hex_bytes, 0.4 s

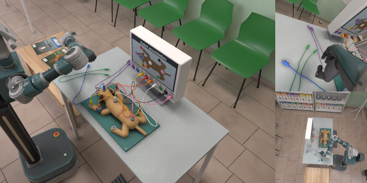R -331 1074 1258, -2 100 -2, 100 2 4, 13, tips 17 27 106, 17 66 108, 6 44 74, -10 40 66, -22 39 59. Base. Camera 1209, 0 74 67, 100 0 0

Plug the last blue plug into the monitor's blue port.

A186D6A2D795B52964DD3800800800800800800800800800800800800800800800800800800
